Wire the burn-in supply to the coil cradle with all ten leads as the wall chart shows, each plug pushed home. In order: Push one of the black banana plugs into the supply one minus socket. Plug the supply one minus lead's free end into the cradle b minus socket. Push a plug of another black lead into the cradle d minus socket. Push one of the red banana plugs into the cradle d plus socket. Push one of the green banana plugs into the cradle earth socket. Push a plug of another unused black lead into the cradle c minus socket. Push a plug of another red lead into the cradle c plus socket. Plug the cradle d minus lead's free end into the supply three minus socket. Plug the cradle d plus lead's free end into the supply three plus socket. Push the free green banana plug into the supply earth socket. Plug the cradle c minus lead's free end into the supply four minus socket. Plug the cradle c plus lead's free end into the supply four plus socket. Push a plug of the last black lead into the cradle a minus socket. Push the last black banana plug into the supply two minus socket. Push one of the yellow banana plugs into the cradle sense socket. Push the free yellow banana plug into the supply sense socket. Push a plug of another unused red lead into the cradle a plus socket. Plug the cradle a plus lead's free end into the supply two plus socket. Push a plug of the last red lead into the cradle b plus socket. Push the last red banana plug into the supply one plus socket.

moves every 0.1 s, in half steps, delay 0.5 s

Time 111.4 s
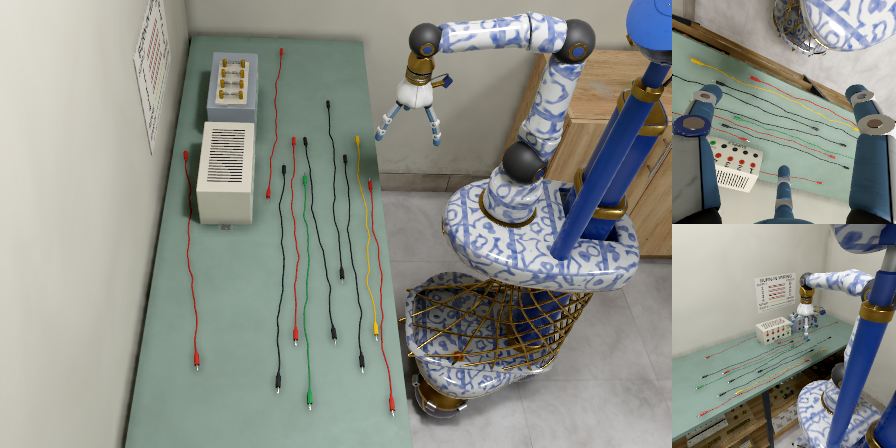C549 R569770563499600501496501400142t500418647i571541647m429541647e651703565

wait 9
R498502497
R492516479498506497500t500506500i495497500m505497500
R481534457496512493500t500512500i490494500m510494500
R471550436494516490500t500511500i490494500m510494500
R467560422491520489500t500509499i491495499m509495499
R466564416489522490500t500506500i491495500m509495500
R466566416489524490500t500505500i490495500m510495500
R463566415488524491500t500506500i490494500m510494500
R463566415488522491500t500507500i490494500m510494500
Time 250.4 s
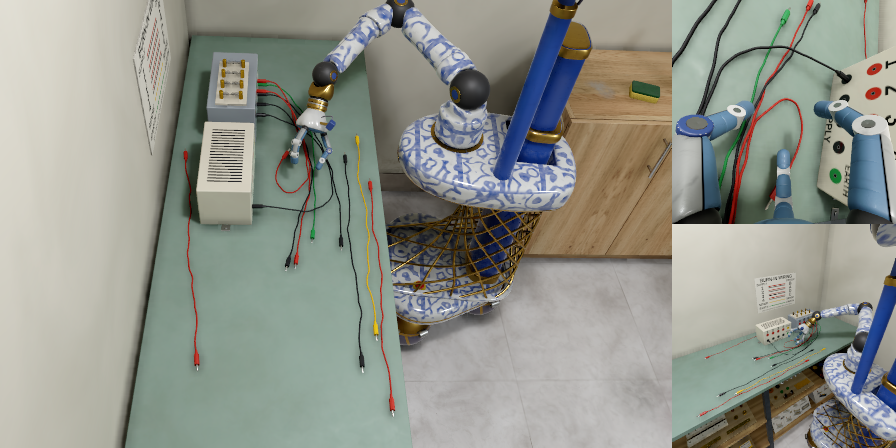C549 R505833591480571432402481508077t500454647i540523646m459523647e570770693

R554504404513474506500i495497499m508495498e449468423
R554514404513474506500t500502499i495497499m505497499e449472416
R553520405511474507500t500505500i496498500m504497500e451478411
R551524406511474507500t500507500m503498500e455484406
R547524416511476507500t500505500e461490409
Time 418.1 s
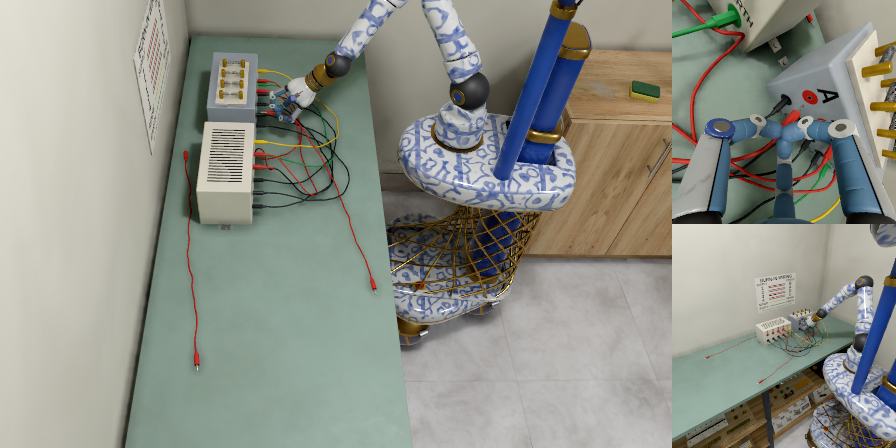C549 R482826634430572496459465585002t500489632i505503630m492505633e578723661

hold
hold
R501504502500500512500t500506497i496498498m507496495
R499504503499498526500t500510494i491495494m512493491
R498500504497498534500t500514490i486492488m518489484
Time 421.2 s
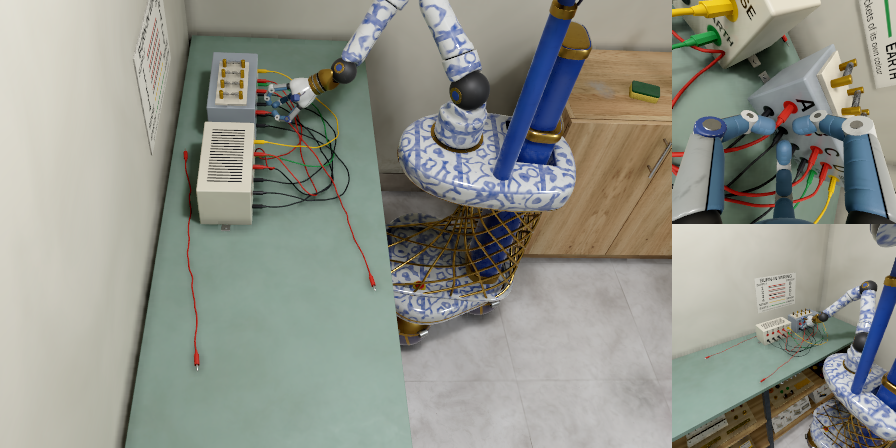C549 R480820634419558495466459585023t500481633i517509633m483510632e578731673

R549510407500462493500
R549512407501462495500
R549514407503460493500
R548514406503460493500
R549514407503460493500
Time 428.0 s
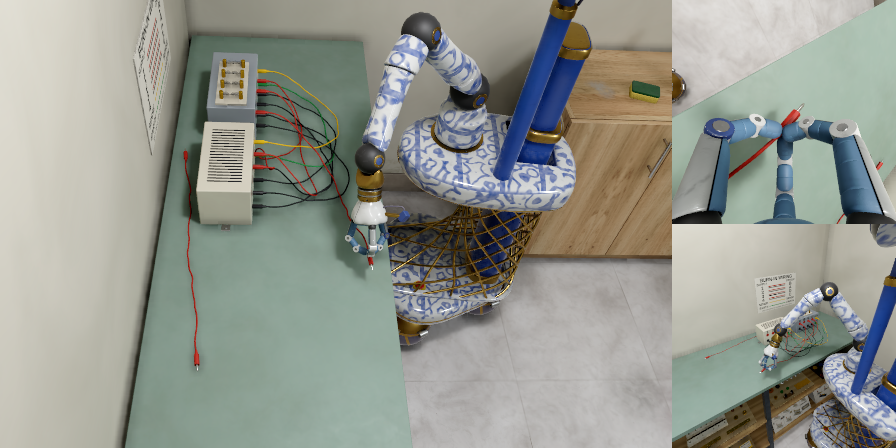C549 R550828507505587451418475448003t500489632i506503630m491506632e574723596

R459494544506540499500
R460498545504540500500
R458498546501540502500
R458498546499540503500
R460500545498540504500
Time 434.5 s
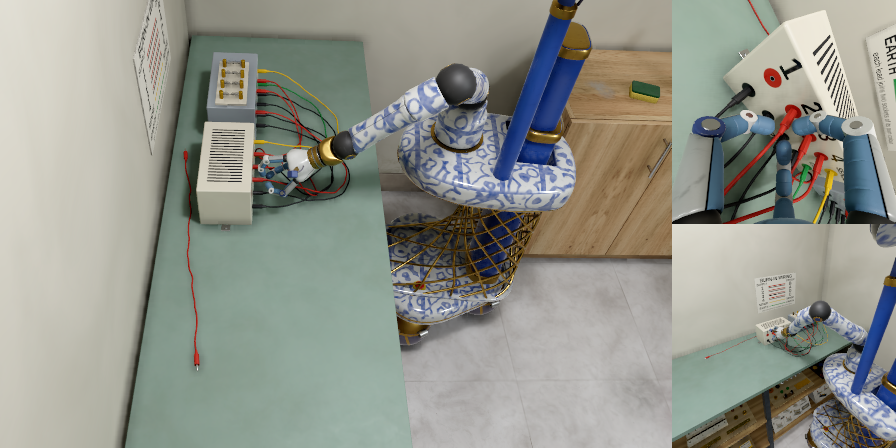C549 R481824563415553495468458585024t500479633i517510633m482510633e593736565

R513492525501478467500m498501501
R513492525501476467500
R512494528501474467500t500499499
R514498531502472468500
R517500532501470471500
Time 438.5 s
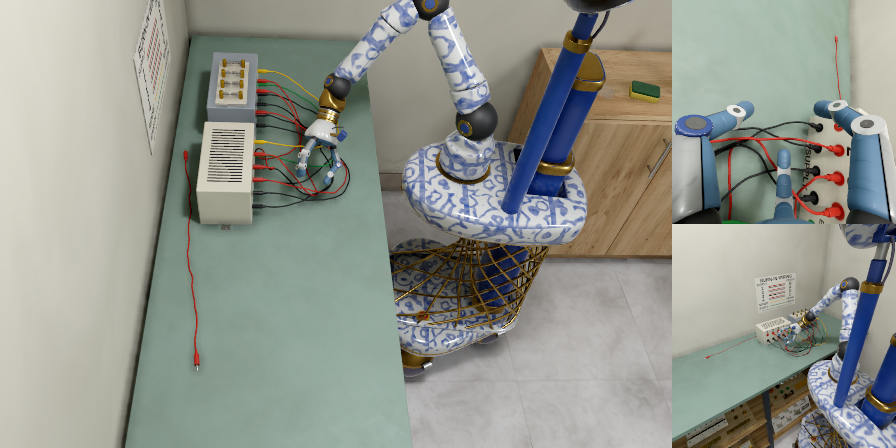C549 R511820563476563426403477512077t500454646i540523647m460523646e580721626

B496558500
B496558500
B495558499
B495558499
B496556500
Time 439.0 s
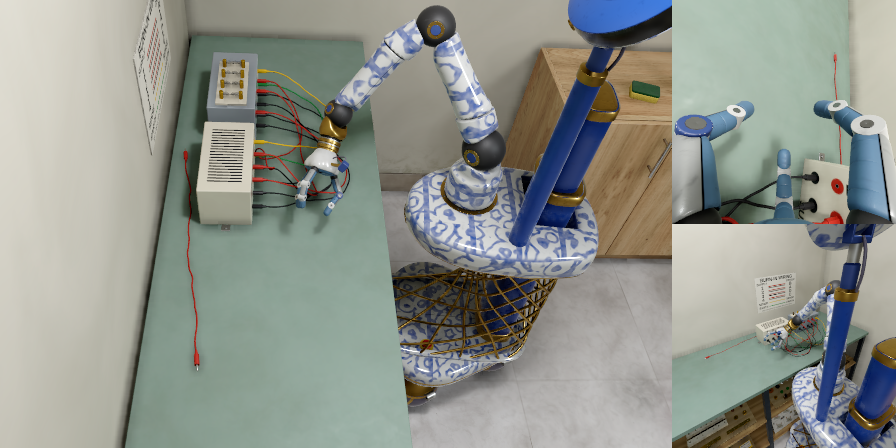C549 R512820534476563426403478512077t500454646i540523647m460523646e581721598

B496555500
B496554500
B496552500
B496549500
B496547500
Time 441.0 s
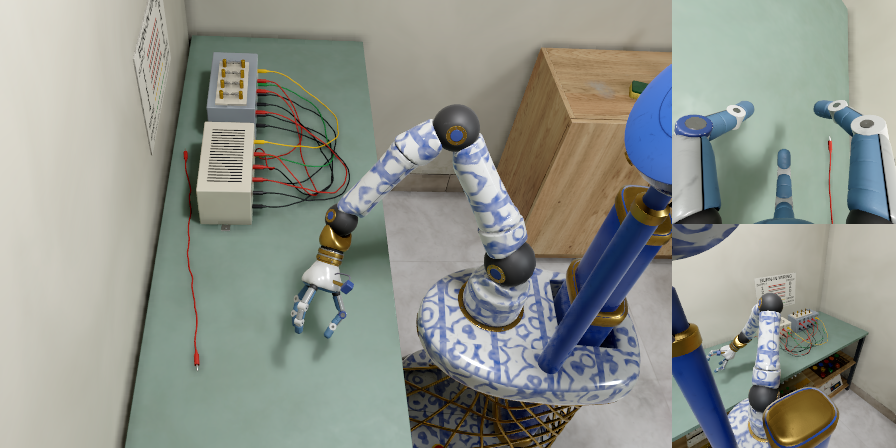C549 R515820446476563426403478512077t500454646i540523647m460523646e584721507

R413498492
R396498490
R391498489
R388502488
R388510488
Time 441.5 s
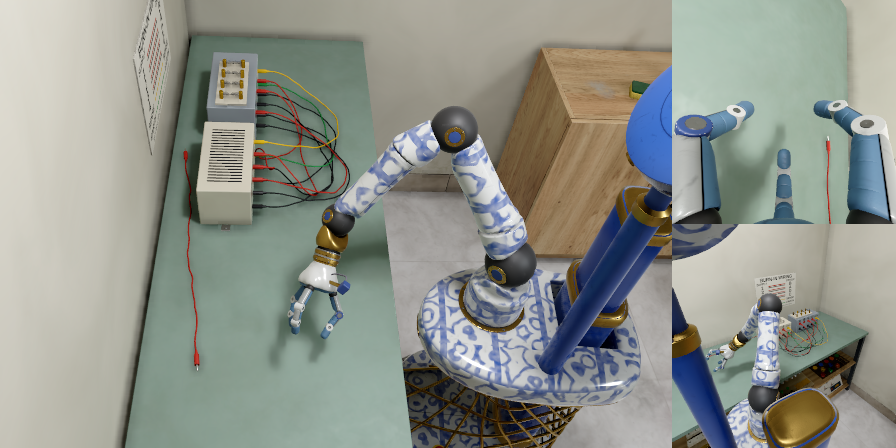C549 R511819445476563426403478512077t500454646i540523647m460523646e582721506

R389522490
R392534491
R399542491
R418542491
R442536493
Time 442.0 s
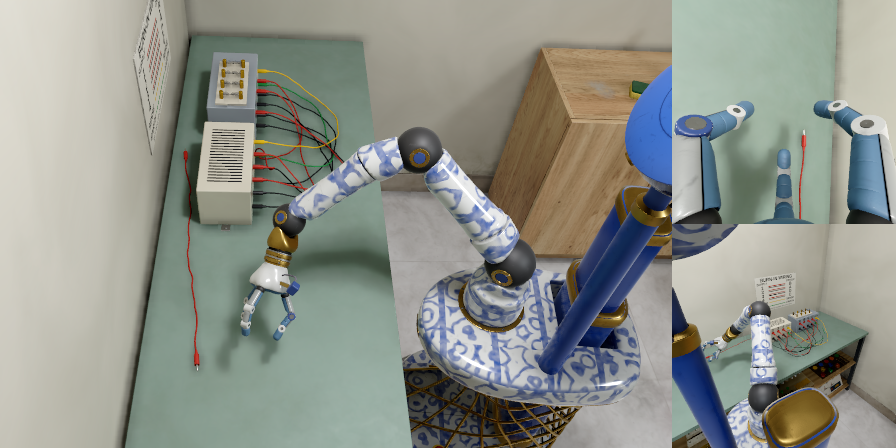C549 R483820442477563426403478511077t500454646i540523647m460523646e566733502

R468520498
R488506500
hold
hold
hold
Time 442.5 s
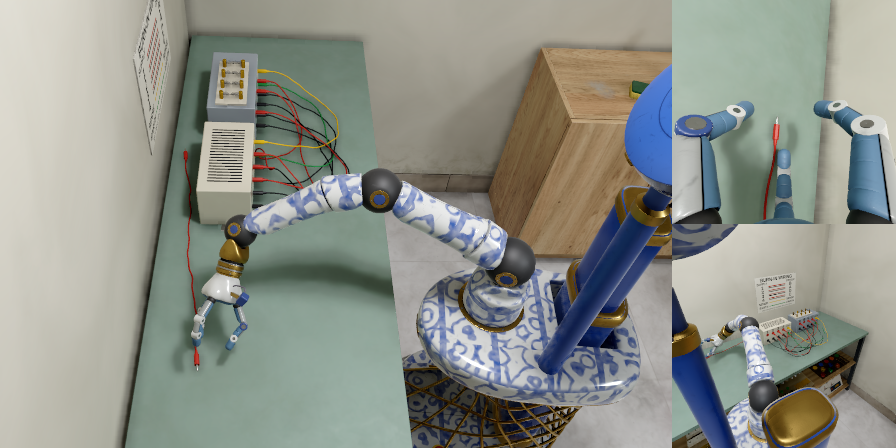C549 R458829440477564426403478511077t500454646i540523647m460523646e549756493

R496516505
R493534509
R493536509
R498528504501498502500
R499520503
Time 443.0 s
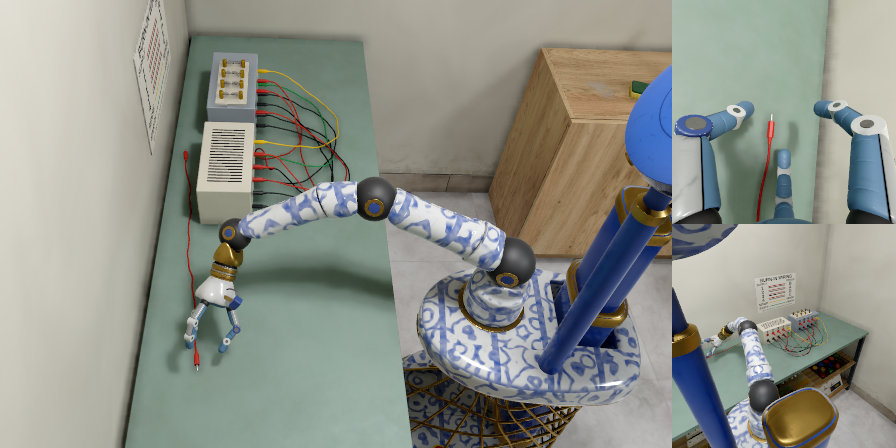C549 R456831440476563426403478512077t500454646i540523647m460523646e546761492

R500518500500500500500
R500512500
R500504500
hold
hold
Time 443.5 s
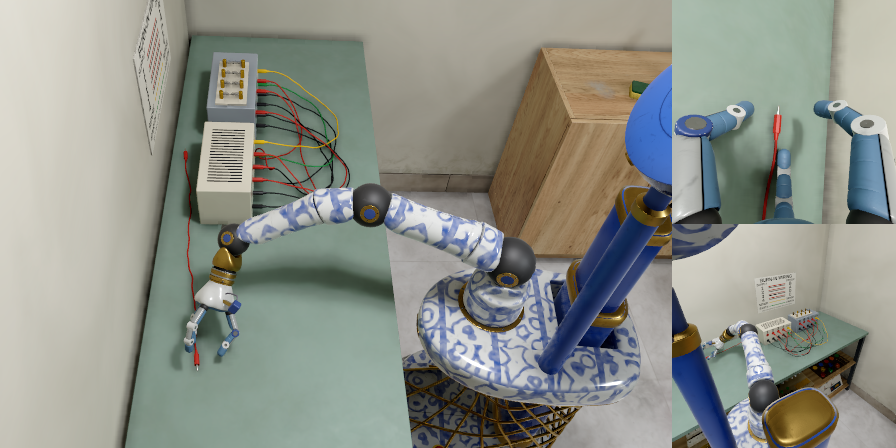C549 R455838441476563426403477511077t500454646i540523647m460523646e545766492

hold
R500506500m499500501
R500510500
R500508500
Rm496500501
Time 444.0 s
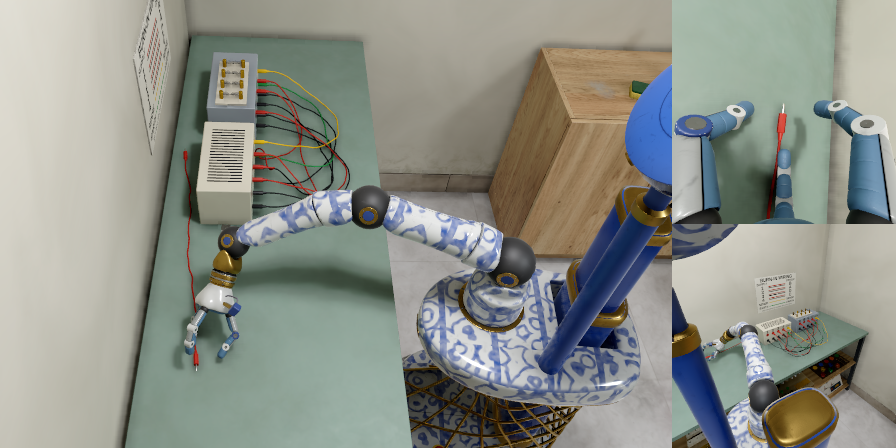C549 R455840441476563426403477512077t500454646i540523647m460523646e544768492

Rm494500501
R501504497
R502504496m493500501
R514506492497508499500m492500501
R527510486497518499500m491500500
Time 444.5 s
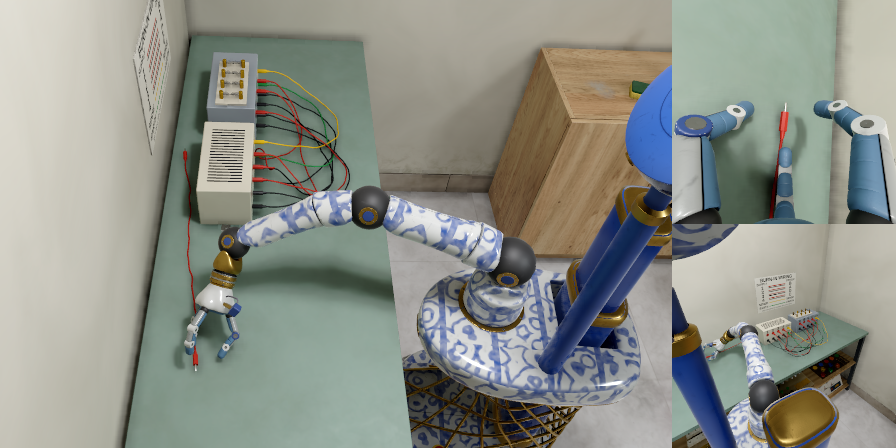C549 R455841442476564427403477512075t500454646i540523647m464523646e544769492

R546510479499528498500
R561508477499534498500m491497500
R570508477500538496500
R572510476500538496500m490494501
R572514473500538496500m489492501
R574516472499536494500m488491501
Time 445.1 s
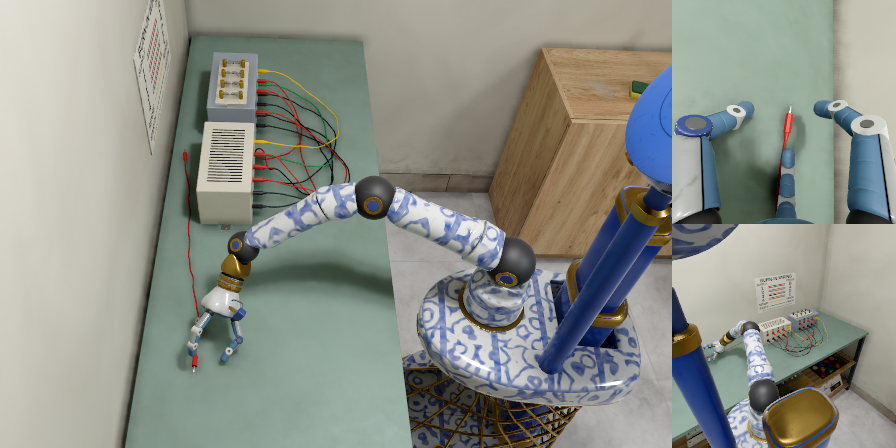C549 R459841439466563430406475523077t500454646i540523647m464529646e548759496

R571510474499534494500m486488502
R561502477497532495500m483487502
R537488485495522499500m481487502
R516474492495510499500m481488501
R505460497m483489499e509470499
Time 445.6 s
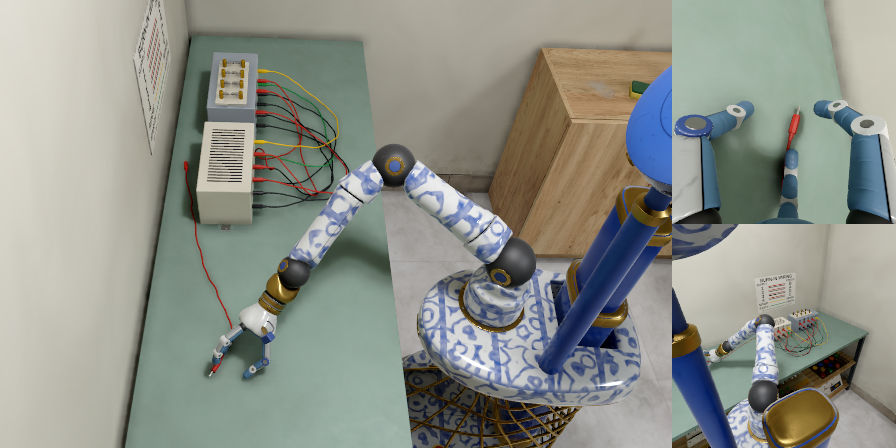C549 R474842434446563444418475551077t500454646i540523647m467532645e556754511

R502454499m488493499e511462498
R500470500m502501500
Rm510506500
R499498498m511507500
Rm508504500
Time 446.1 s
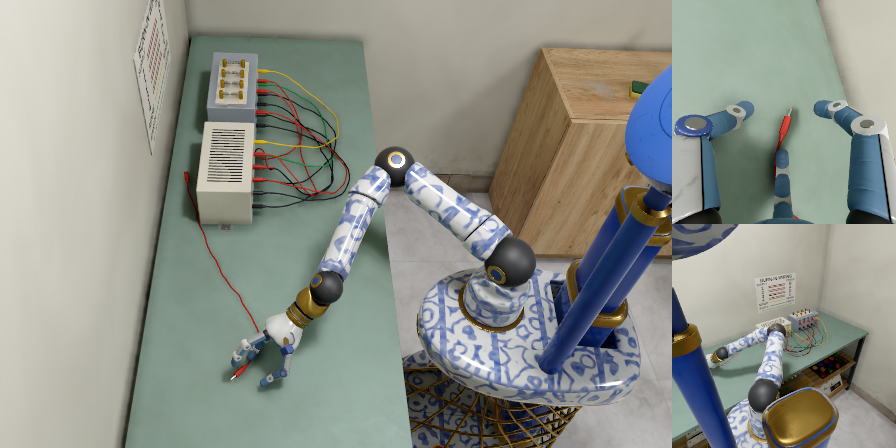C549 R484838431437563455429476566079t500454646i540523647m454520647e560769525

Rm504502500
hold
R501500502499492503500t500505497i495497496m505498498
R500502504500478507500t500510492i490495489m509495491
R498502508497468511500t500512488i489494487m510494488
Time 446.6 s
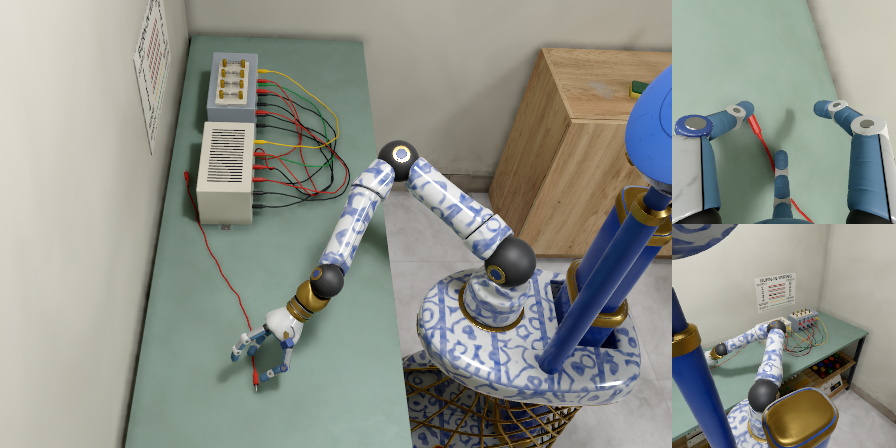C549 R484833430437563454429477566078t500454646i540523647m457522647e561763525

R498504508496466512500t500512490i490494490m510494489
R500504507497464511500t500509494i491494495m510495494
R500504507499464510500i491495498m510495497
R497502507500464507500i495497499m506497499
R497500507500462504500t500502499i495498500m505497499
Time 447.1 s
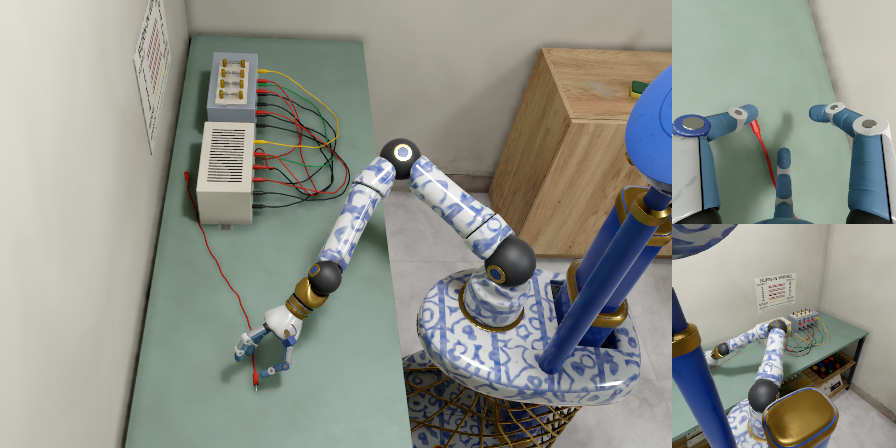C549 R484833431440561448423475559060t500462641i532519640m467519641e562763526

R499500505504462502500t500505500i496498500m504497500
R499500505508464502500t500507500
R499502505510464501500t500505500
R498502504513464499500t500504500
R498502504516466500500t500501499i496498498m504498498
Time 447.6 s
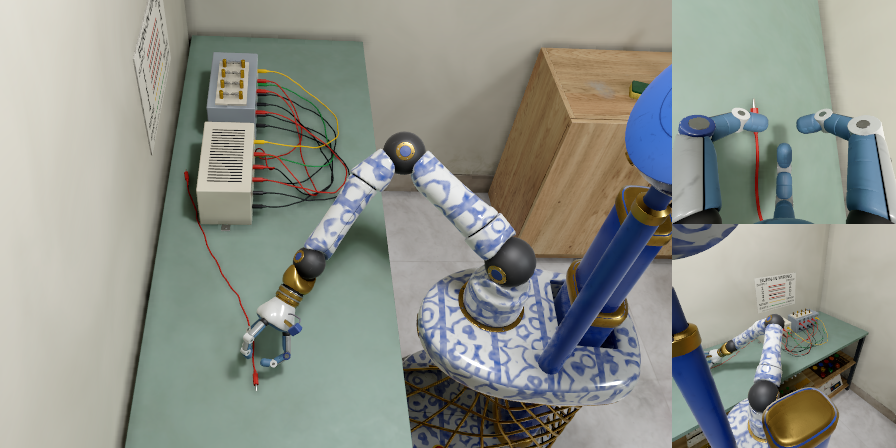C549 R484834432456555430411468531034t500473633i520512632m479512633e563754521

R499500503519468500500t500501500i500499500m501500500
R499500503521468499500
R498500501523468500500i502501501
R498502501524470502500i501501501
R498502501523472503500
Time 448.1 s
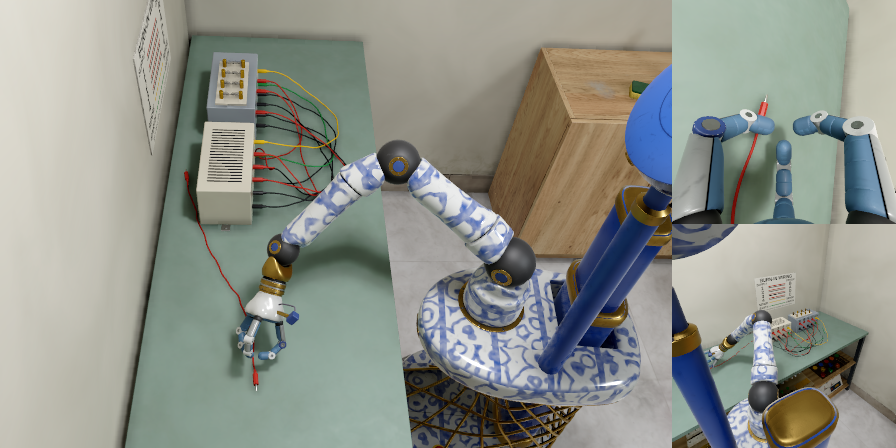C549 R484835433480562424406466497023t500480633i517510632m483510633e558747507

R498500501524472504500
R498500501525470506500
R500500500519478505500
R500502500510490501500
hold
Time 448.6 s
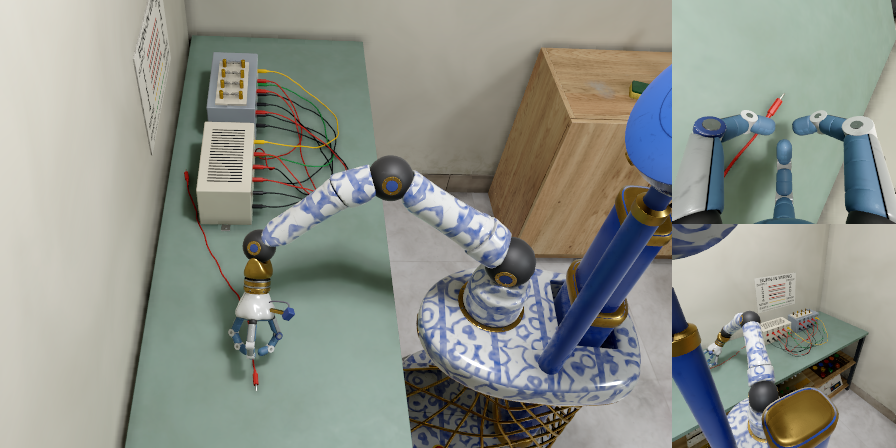C549 R484835435500576435412469464022t500481633i517509633m484510633e553747494

hold
hold
R504522488t500502500i498499500m501499500
R506542475501498502500t500503499i497498498m503498498
R503546475t500502500i498499500m502499500
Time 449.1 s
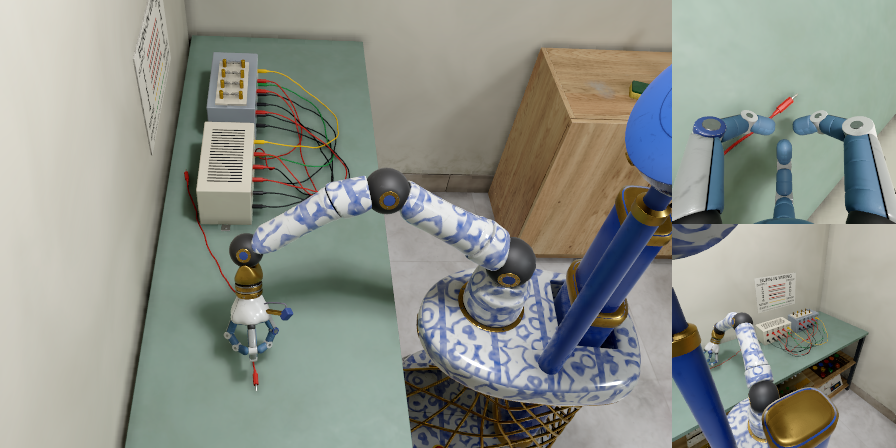C549 R484836435509585448421474444022t500481633i517510633m484510633e551748486

R505538481i499499500m501499500
R503534486t500502499i497498499m503498499
R501528490t500499500i499500500m500499500
R501516495t500502499i497499498m503498498
Rt500501501i500500501m500500501
Rt500504501i497498501m503498501
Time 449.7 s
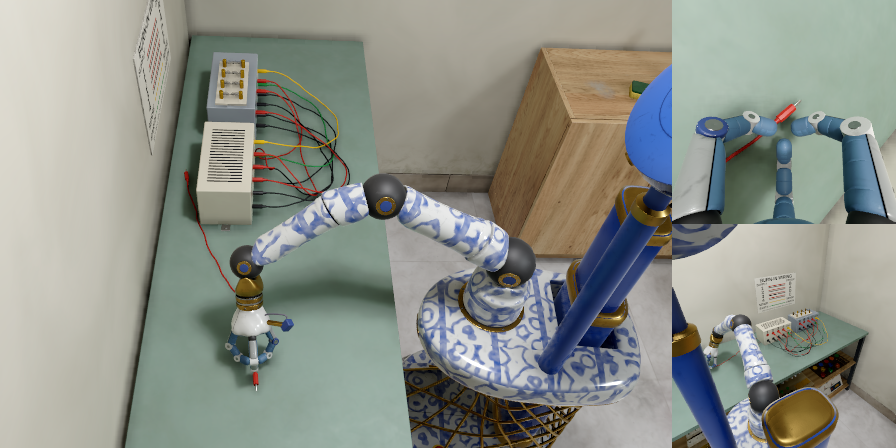C549 R485842431509585448422474444018t500483632i515508632m486508632e549751484

hold
Rt500504501i501501501m504498501
R500504500t500499500i502501501m504498500
Rt500499500m505498500
Rt500502499i497498499m502498498
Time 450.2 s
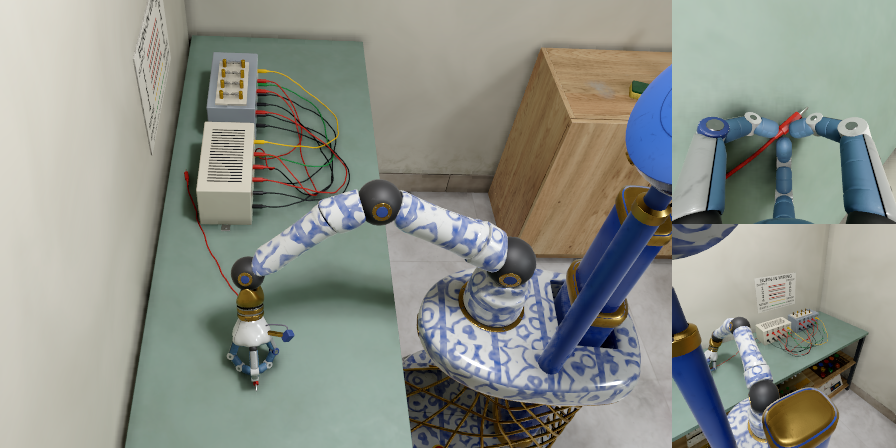C549 R486848429509585448422474444013t500485631i512507631m488507631e548754483

Rt500504498i494497497m503497496
hold
Ri496497498
Ri498498500
hold
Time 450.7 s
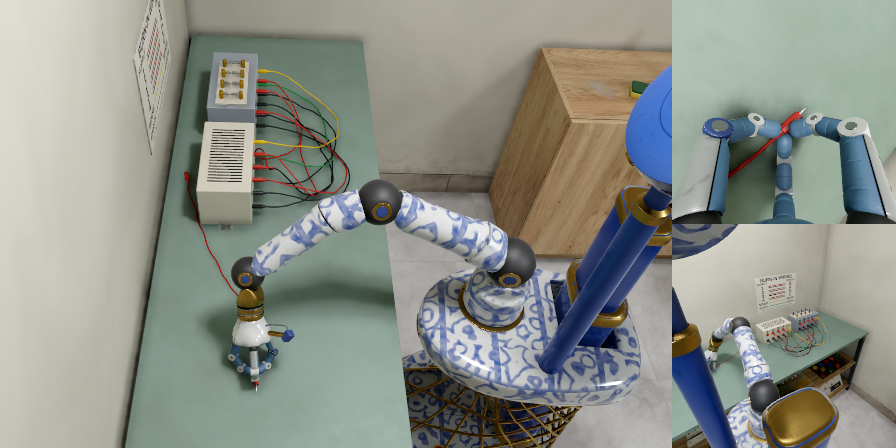C549 R486848429508585448422473444009t500487632i513508632m492505633e548754483

hold
R500492500i499499501m504497497
R500478500
R499462505t500504498i498498499
R499450510i497498498m505497496
R498440513
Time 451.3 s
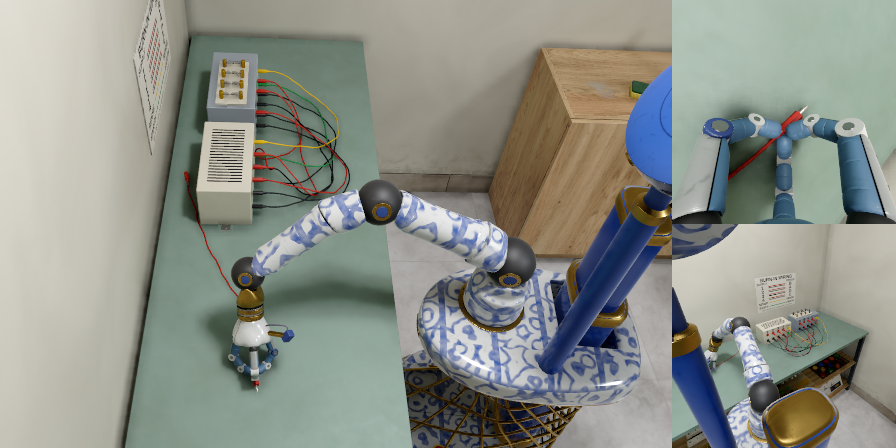C549 R486848429508585448422473444006t500488632i510506630m492505632e548754483

R498442513t500504498
R498462508
R499486503
hold
hold
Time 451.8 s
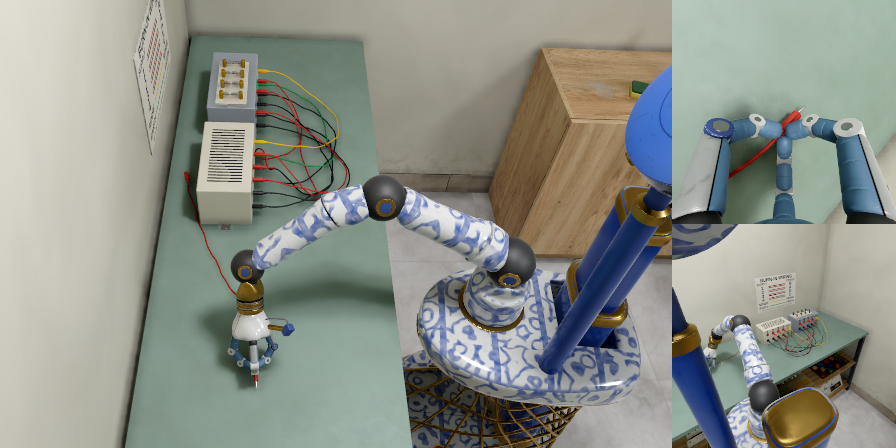C549 R485841430508585448422473444005t500489632i509505630m492505633e550750483

Re501498490
Re500496481
Re501494478
R511490503497502499500
R532476506496508500500e528456504
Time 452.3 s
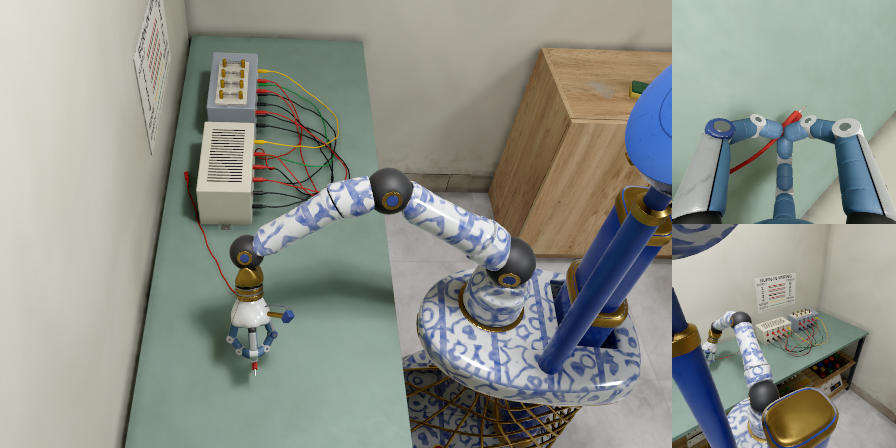C549 R485833432508585448422473444003t500490632i507504629m492506633e552746484

R554458512495514499500
R570446512495516499500t500504498i499499500m506495496
R578440514492518498500
R581440514492518498500t500504497i498499499
R580436513492518498500t500505497i497499499m507494494
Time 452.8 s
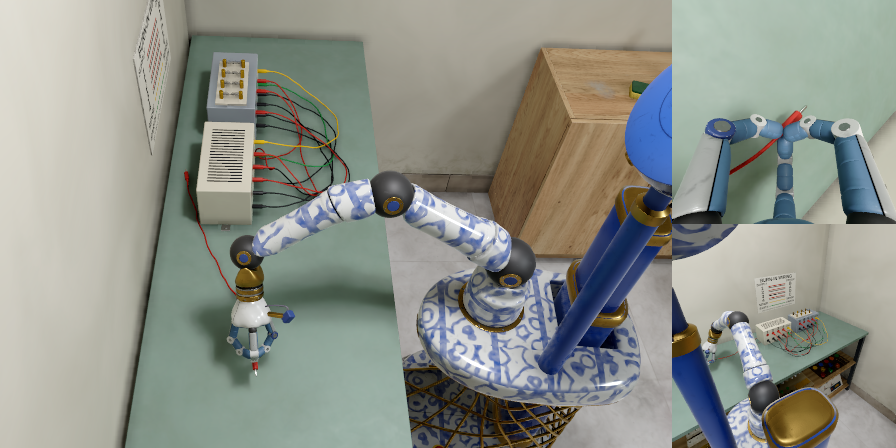C549 R487832432508584447421473445003t500490632i507504629m492506633e555741481

R575434513492518498500m508494494
R570428512492518498500
R564422510492518498500t500506497i497499499
R554416507490518499500t500506496
R544414506489516502500
